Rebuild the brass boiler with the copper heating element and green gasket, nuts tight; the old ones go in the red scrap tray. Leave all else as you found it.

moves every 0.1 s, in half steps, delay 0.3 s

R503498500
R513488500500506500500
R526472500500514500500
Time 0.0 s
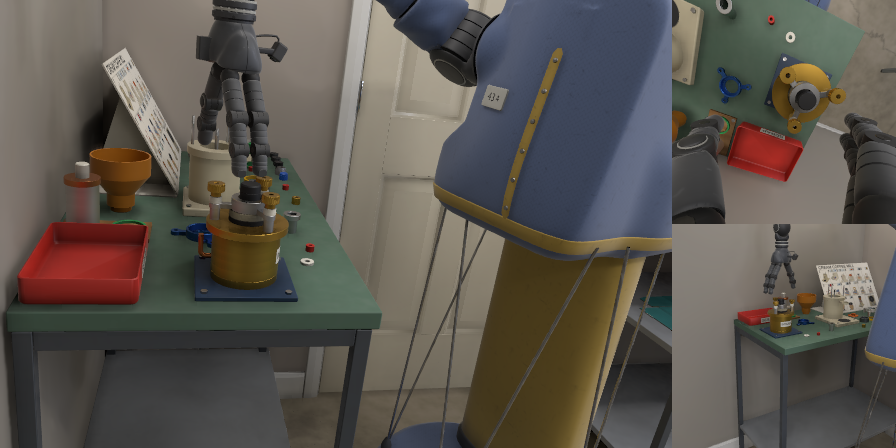C519 R465547463500600500552500415152t500408677i515590678m485590678e456429567

R542452506500524500500
R557436513500532500500
R557436518500532500500e525462520
R545452518501528498500e534450515
R527470511501518498500e526462509
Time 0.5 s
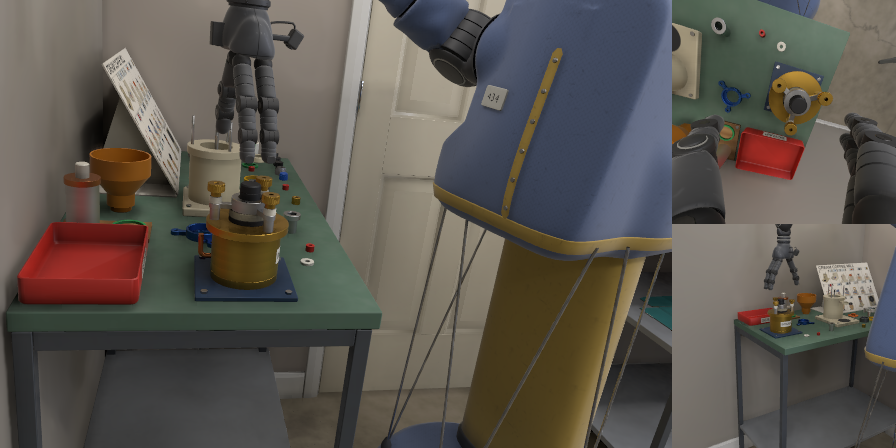C519 R471540463500600499540499408152t500408677i515590678m485590678e458427569

R513488503501506498500e510486503
hold
hold
hold
hold
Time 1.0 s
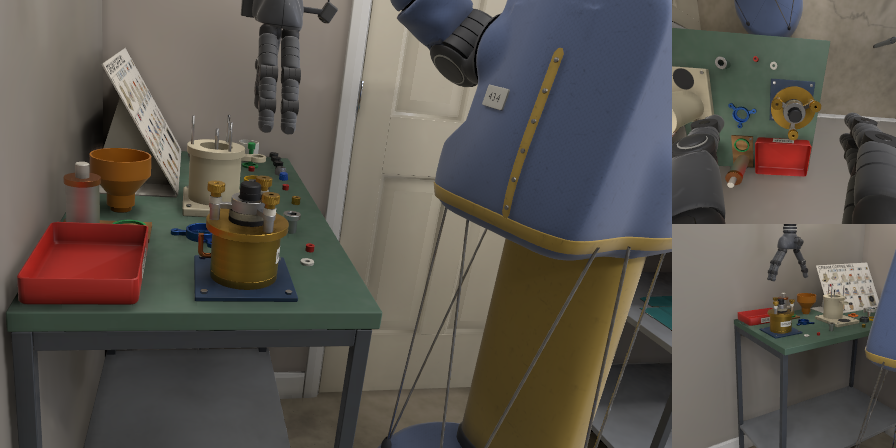C519 R479531467500600500524500403152t500408677i515590678m485590678e464417572

hold
R506494499
R507494498
hold
hold
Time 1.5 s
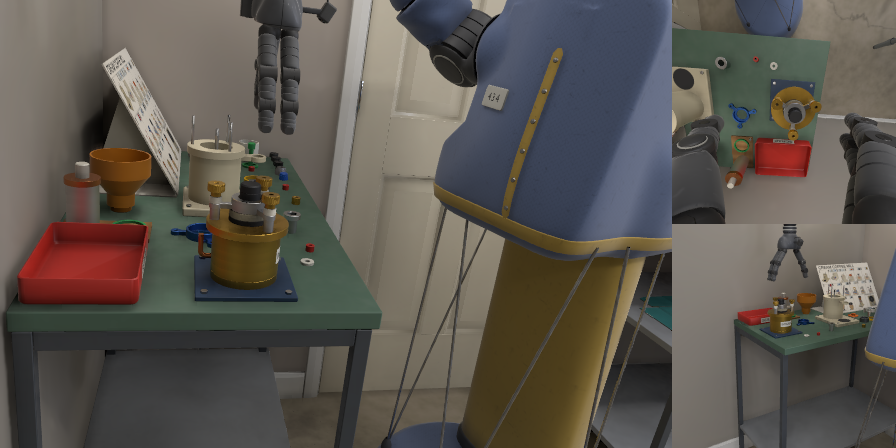C519 R479531467500600500524500403152t500408677i515590678m485590678e464417572

R503498500
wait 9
E494510
E478535
E459566
E445589
E443593
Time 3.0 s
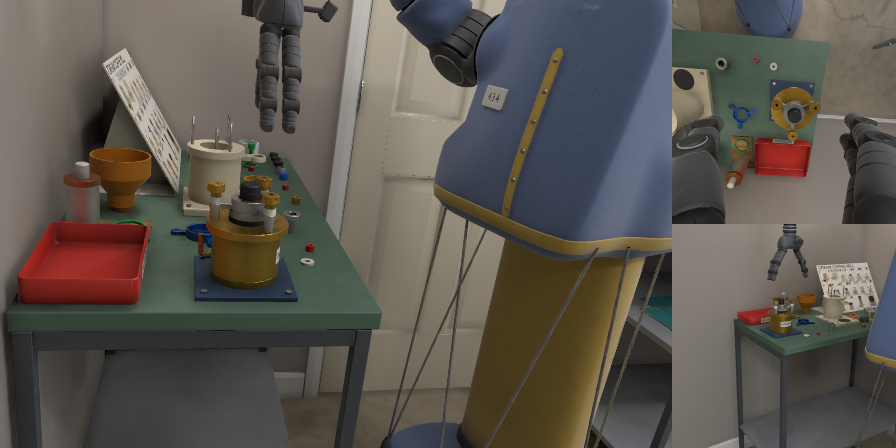C519 R479531467500600500524500403152t500408677i515590678m485590678e464417572

E455574
hold
hold
hold
hold
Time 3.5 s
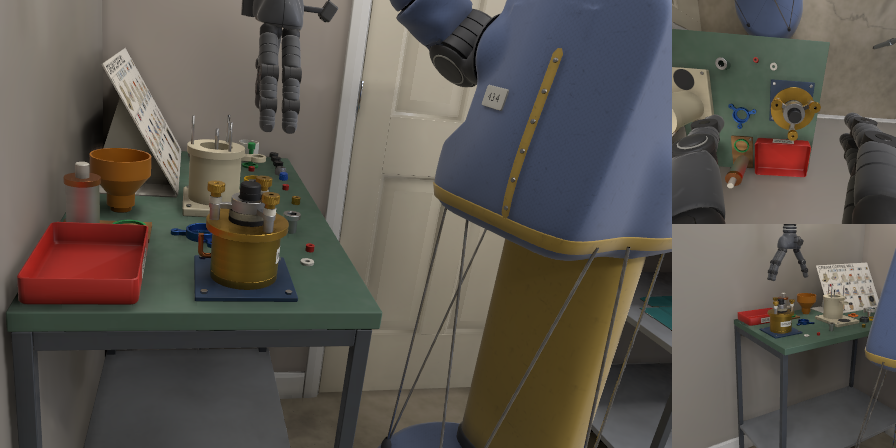C519 R479531467500600500524500403152t500408677i515590678m485590678e464417572

hold
hold
hold
R503500499500460500500t500507500i500493500m500493500
R502500496500418500500t500512500i500488500m500488500e511488494
R499502491500402500500t500511500i500489500m500489500
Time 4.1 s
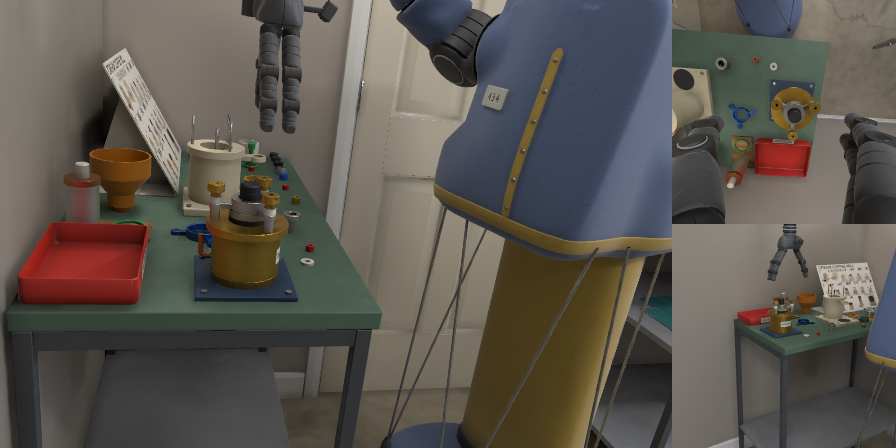C519 R479531467500600500524500403152t500408677i515590678m485590678e464417572

R498504488500402500500t500509499i500490499m500490499e514484486
R496508488500404500500t500507499i500489499m500489499e512486486
R495508487499404502500t500506500i500489500m500489500e512488486
R493510486500402500500t500506500i500488500m500488500e511490483
R493510484500402500500t500507500i500488500m500488500e512488481
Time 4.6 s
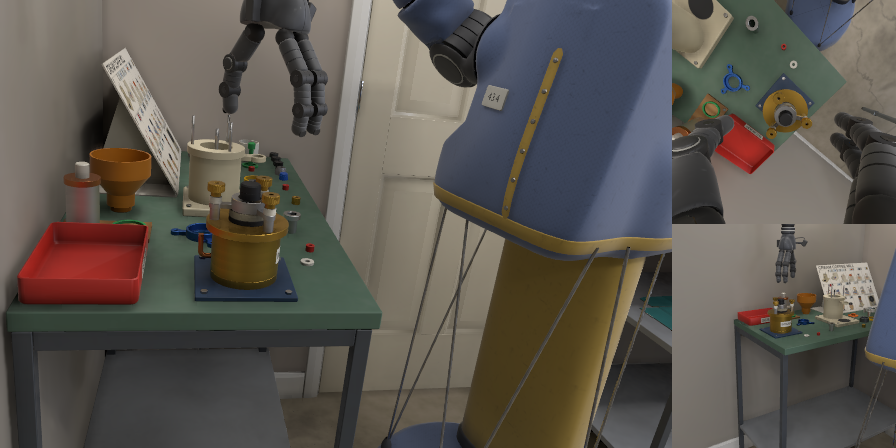C519 R478532465501600500584500446130t500423677i515575678m485575678e467414570

R493510484498404499500t500508500i500488500m500488500e512488481
R497512486498404499500t500508500i500488500m500488500e514488482
R496510488500406500500t500509500i500488500m500488500e514490482
R496510490499404502500t500509500i500488500m500488500e516490483
R497512490497404501500t500509500i500488500m500488500e515488485
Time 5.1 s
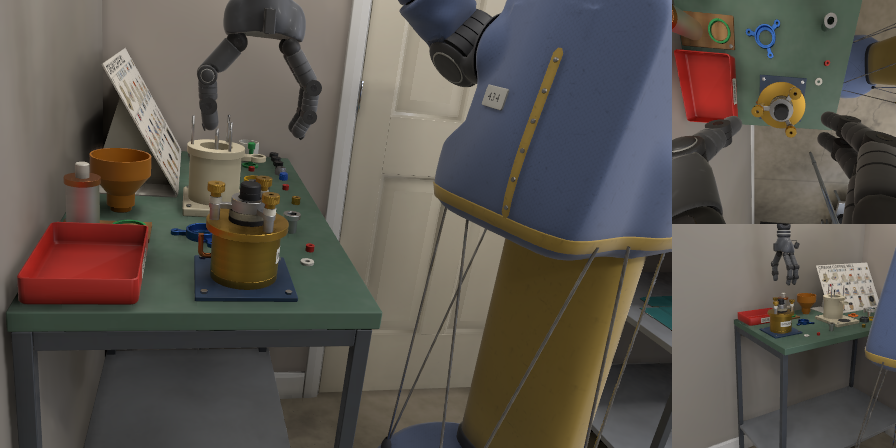C519 R476536461501600500595499533101t500433677i515556678m485556678e471410565

R500514496498418499500t500510500i500488500m500488500e510490487
R501514498500434500500t500510500i500488500m500488500e507496488
R503516499500462500500t500511500i500488500m500488500e498504488
R503520499t500512500i500495500m500495500e490512492
R503520499t500512500i500495500m500495500
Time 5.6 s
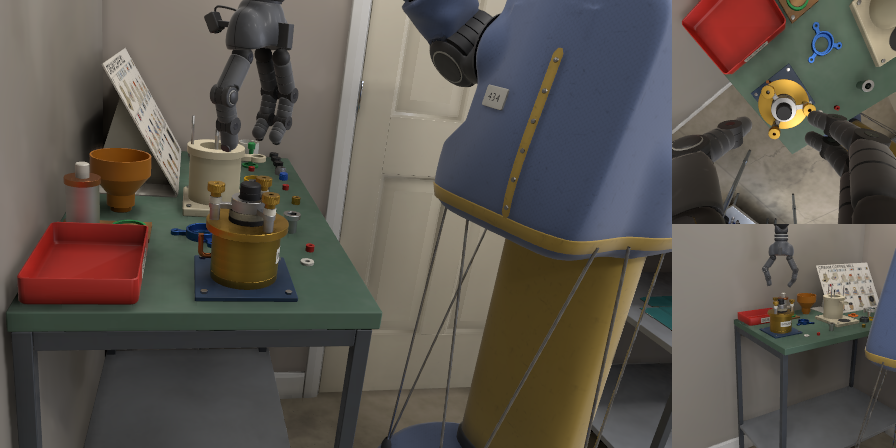C519 R475540459500600500539499592069t500447677i515539678m485539678e476406560

R504522500t500512500
R504520500t500503499
R504522500t500513496i500488497m500488497e473528498
R503520499t500502500i500499500m500499500e468536500
R502520501t500513498i500492498m500492498e470534500
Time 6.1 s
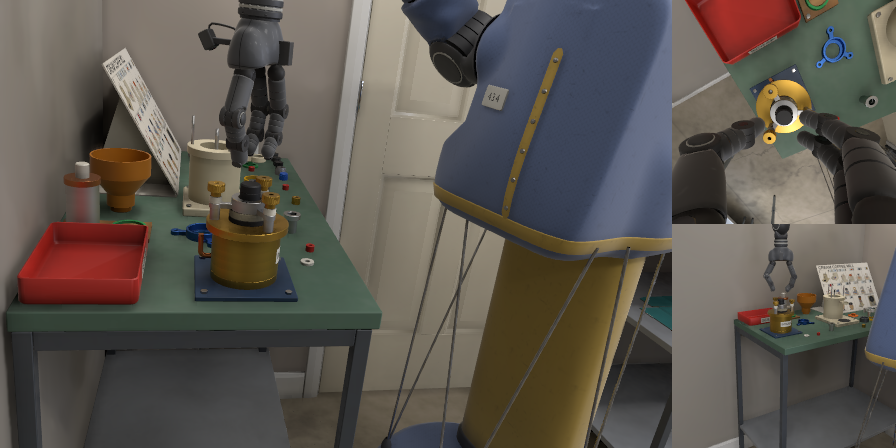C519 R475546459500600500529499596042t500465677i515529678m485529678e475408558

R503512499t500499502i500506501m500506501e481522499
Ri500505501m500505501
R504498500
hold
hold
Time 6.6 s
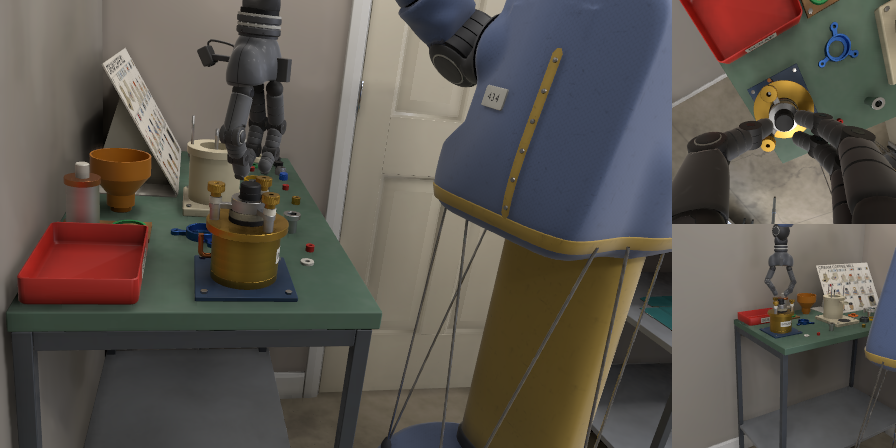C519 R474551459500600500529500596029t500473676i515524677m485524677e469414557

hold
R501498498
R501498498
hold
hold
R505510498t500502500i500499500m500499500
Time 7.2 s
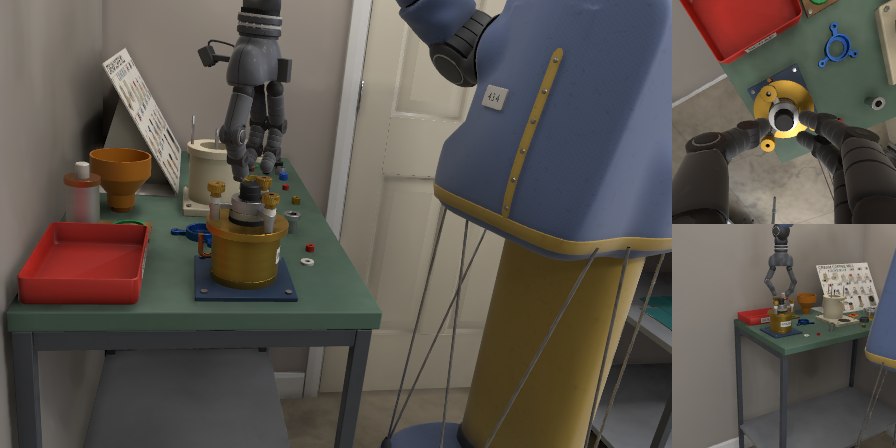C519 R474551459500600500529500596036t500470677i515528678m485528678e469414557

R510522497t500510497i500493498m500493498
R508528497t500504499i500497499m500497499
R505526498t500511497i500491498m500491498
R504520500t500496501i500502501m500502501
R504514500t500495502
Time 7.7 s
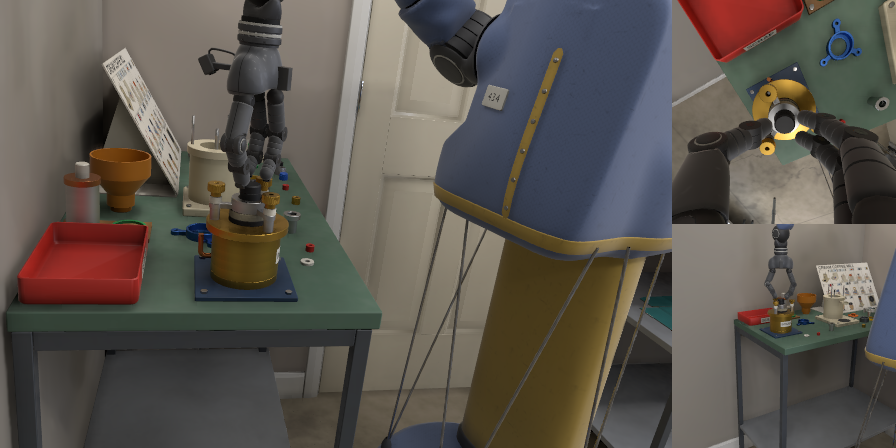C519 R475554458500600501529499596027t500476675i515525677m485525677e468416556

R503508499t500494502
R503502499i500502501m500502501
Rt500499500
hold
Rt500505500i500497500m500497500
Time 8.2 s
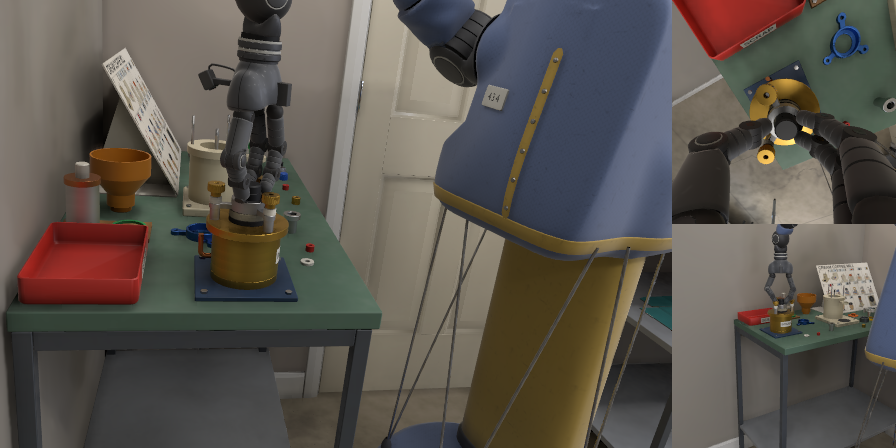C519 R475559458500600501529499596030t500473677i515525678m485525678e466419554

Ri500495500m500496500
Rt500505500m500495500
Rt500505500i500495500m500495500
Rt500500499i500495500m500501500
Rt500503499i500498499m500498499
Rt500508497i500496498m500495498
Rt500513496i500493497m500491497
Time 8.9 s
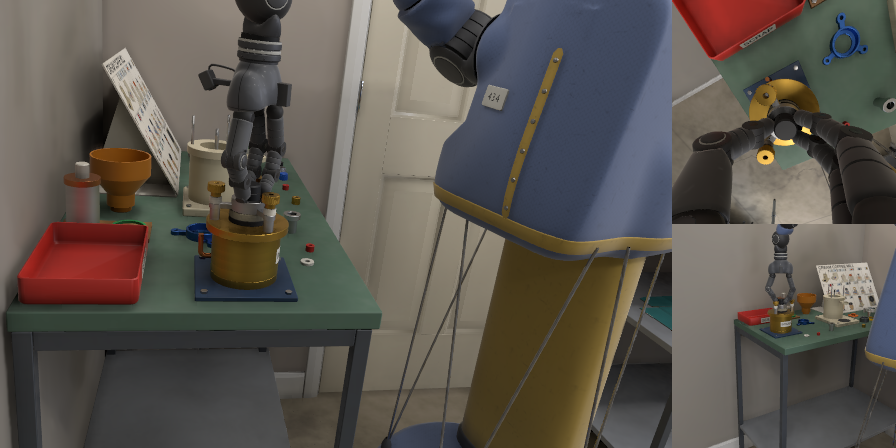C519 R475559458500600501529499596023t500477677i515522678m485522678e466419554

R503496499t500510497i500493498m500492498
R503484499
R503472499t500509497
R503464499t500510496m500492497
R502464501i500492497
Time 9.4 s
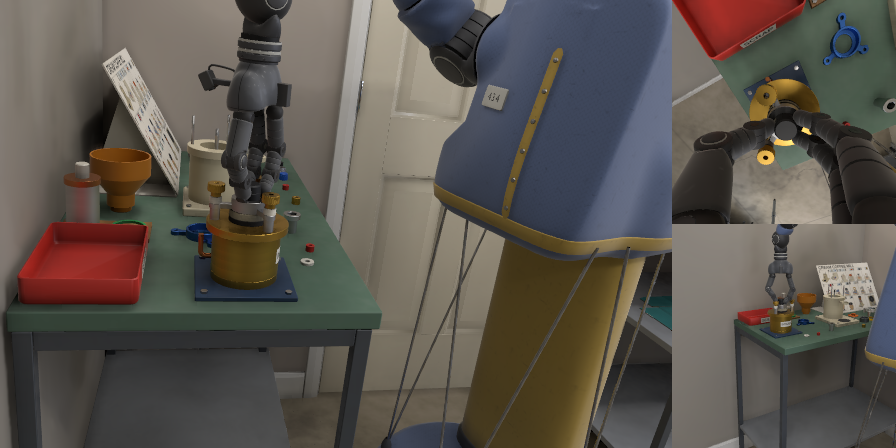C519 R475559458500600501529499596021t500478676i515521678m485522678e466419554

R501460503m500491497e514480514
R496456505
R478462517499498502500t500511496
R457478532
R436506545500500500500e467528549
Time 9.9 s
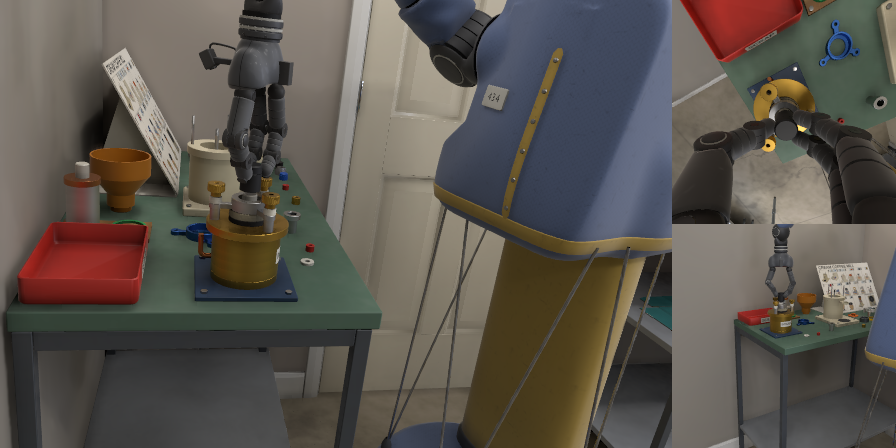C519 R475551458500600500529500596020t500478676i515520678m485521678e469414557

R427532552e446554552
R430554549e435576547
R439568542e437582537
R453584535e447580524
R465590527e445592518
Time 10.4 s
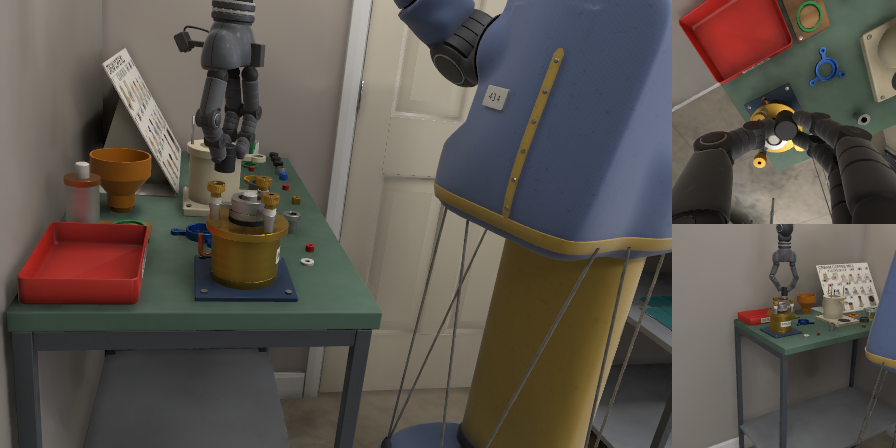C519 R462549468500600500529500596020t500478676i515520678m485521678e464417569

R477596519e449592509
R483598515e460576497
R491580505e474554489
R499562502e480544490
R504540500499498502500e484538496
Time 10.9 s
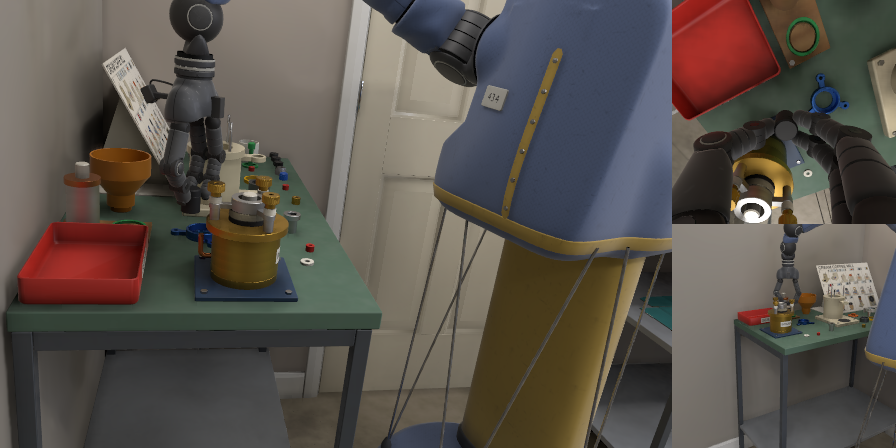C519 R449572477500600500529500596020t500478676i515520678m485521678e449440576

R504526500e484538502
R503510499
hold
R503498499
hold
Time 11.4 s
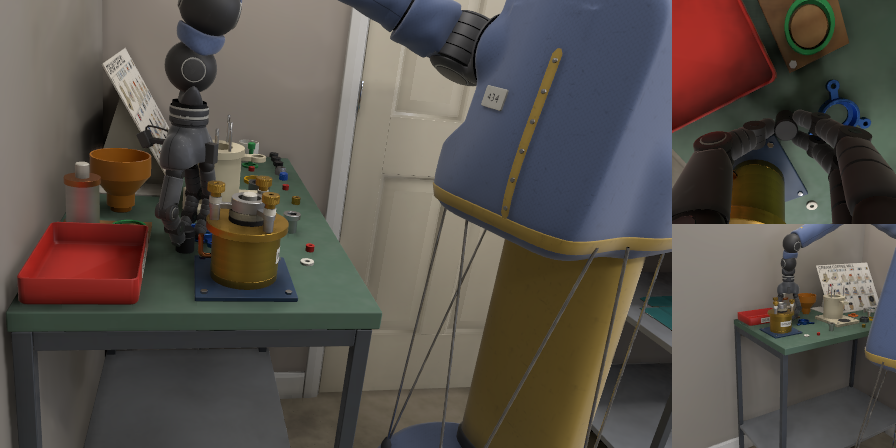C519 R447588478500600500528500596020t500478676i515520678m485521678e444451574

hold
hold
R502500501
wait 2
Rt500508497i500494498m500493498
Rt500503499i500498499m500498499
Rt500499500i500501500m500501500
Rt500498500i500502500m500502500
Rt500497500i500503500m500503500
Rt500496500i500504500m500504500
Rt500494500i500506500m500506500
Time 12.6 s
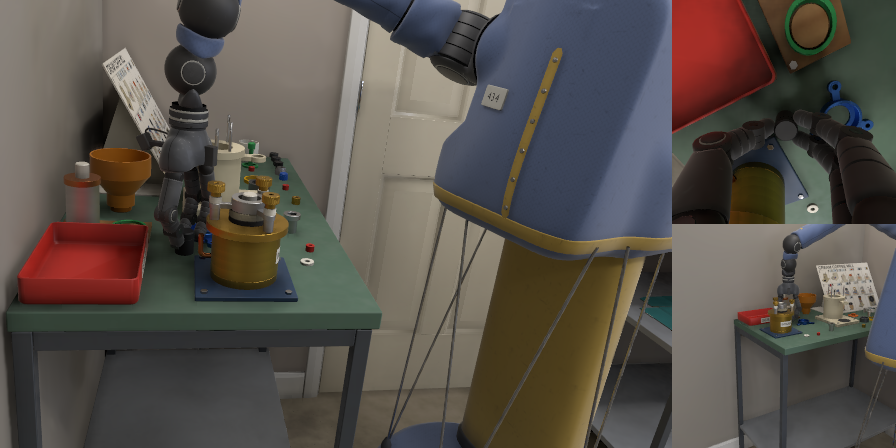C519 R447589478500600500528500596023t500477676i515522677m485522678e444452574

Rt500496500m500504500
hold
hold
R503494499
R503478499
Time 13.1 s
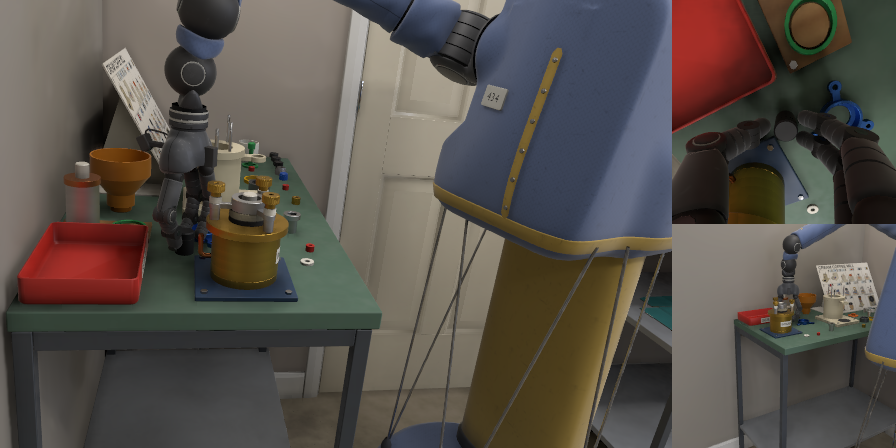C519 R447589478500600500528500596035t500470676i515528678m485528678e444452574

R503462499500502500500
R504446500500508500500
R505436498500518500500
R512420496500548500500e506484522
R519412497500576500500
R528416494502588501500
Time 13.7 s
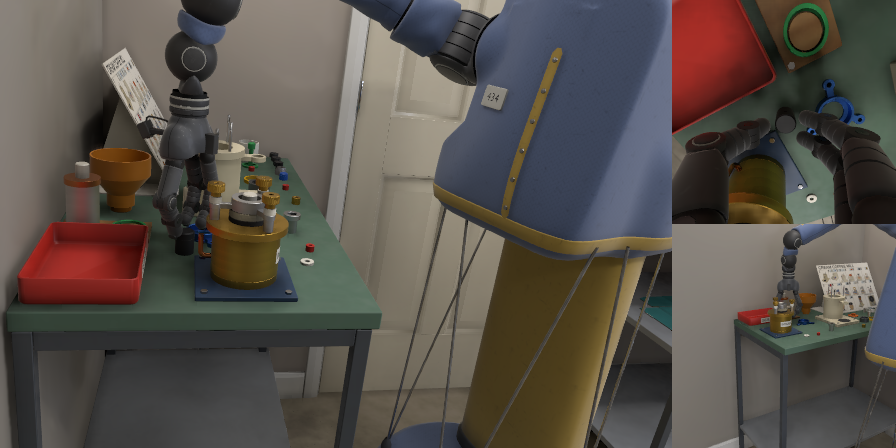C519 R447582478500600500530500595036t500470676i515528678m485528678e445449576

R539424490503590499500
R546436489503588499500e508484497
R550446488501586498500e508484497
R555454488500584500500
R555460488502584501500
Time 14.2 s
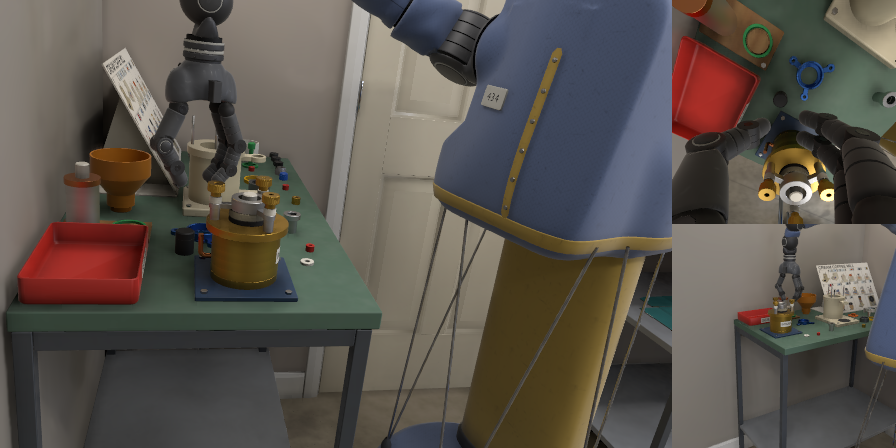C519 R453561477500600499582501557036t500470676i515528678m485528678e448444581

R555470488503584499500e501500483
R553478487501584498500e500502485
R549488490500584500500e497506486
R545496490500584500500e495512485
R541502491501584498500e496512483
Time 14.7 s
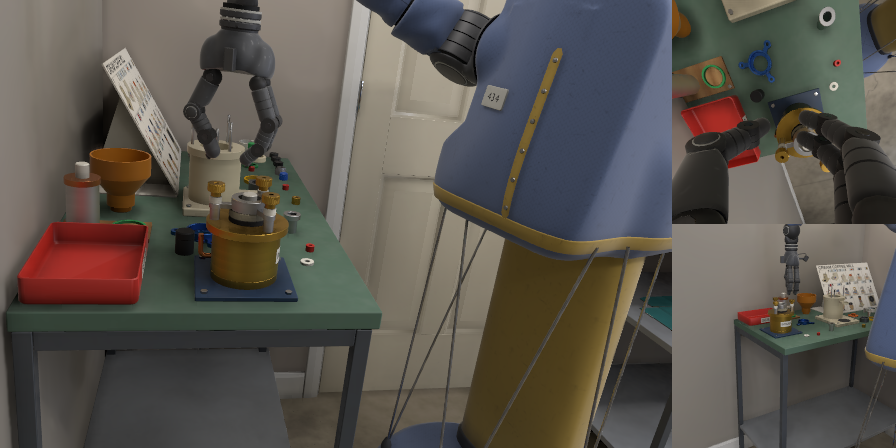C519 R467550474500600500598500481036t500470676i515529678m485528678e449440578

R531510493501584498500e499504487
R523516496500582500500e496510490
R516516498500568500500e492518494
R509508499500536500500
R503500499
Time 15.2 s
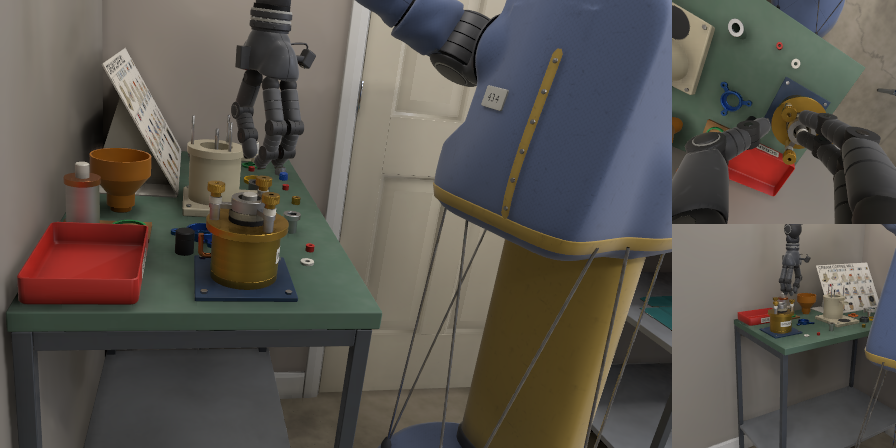C519 R477549471500600500556500417036t500470676i515529678m485528678e450440573

hold
hold
hold
R503514499t500503500i500498500m500498500e503494499
R503528499i500496500m500496500e508484497
R504526500t500501500i500500501m500499500e503494497
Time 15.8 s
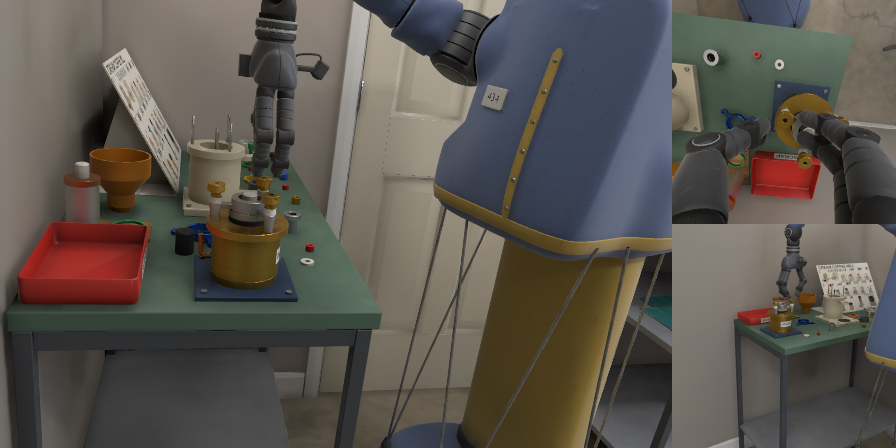C519 R479552471500600500528500404036t500470676i515529678m485528678e449442572

R504520502t500505499i500497500m500497500e496508500
R502514501t500501500i500499500m500499500e493512501
R502510501t500505499i500496499m500496499
R503504499t500501500i500499500m500499500
Rt500499501m500500501
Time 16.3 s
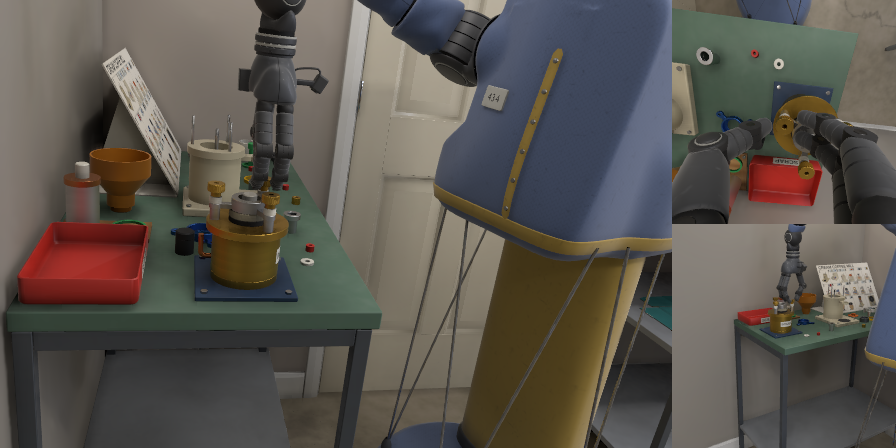C519 R479558471500600500528500404031t500473676i515527678m485526678e450440570

hold
hold
R502496501500498500500t500504500i500497500m500498501
R502494501500496500500t500506500i500496501m500496501
R504494500500494500500i500496500m500495500
R504496500500490500500t500505500i500495500m500494500
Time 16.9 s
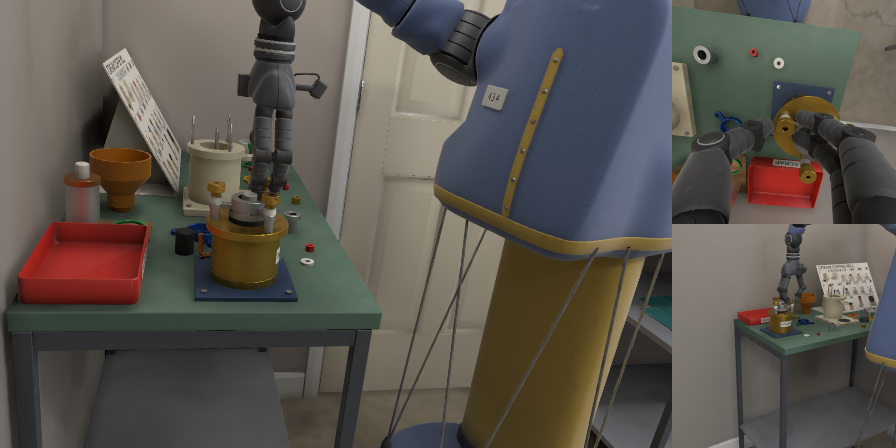C519 R479559471500600500528500404027t500475677i515525678m485523678e449441570

R503498499500478500500t500501500i500494500m500494500
R503498499500464500500m500494500
R503498499500440500500t500505498i500498499m500498499e505490498
R501498498500416500500t500511496i500495497m500495497
R503496499500406500500t500515494i500492496m500493496e510484497
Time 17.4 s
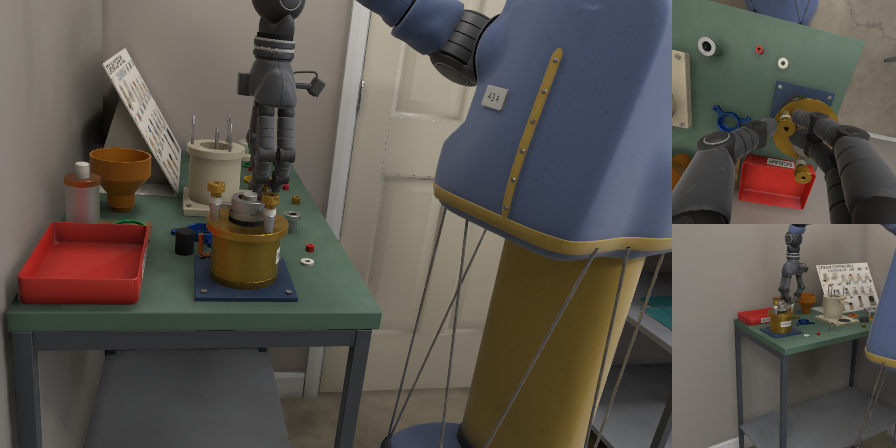C519 R479558471500600500541500409016t500479677i515519679m485517679e449441571

R503496499500404500500i500491496m500492496
R503496497500404500500t500514495i500491497m500491497
R503496497500404500500e510482497
R505496498500404500500
R505494498500402500500t500513495
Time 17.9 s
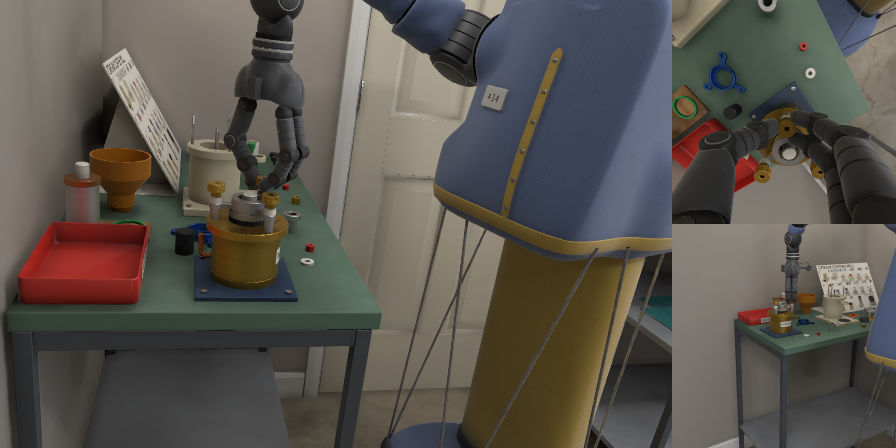C519 R478559471500600500594500465012t500482676i515517677m485516678e452437570

R504496500500402500500e509486499
R504496500498404499500
R504496500500404500500e509482499
R504496502500404500500
R504496502500404500500e512480496
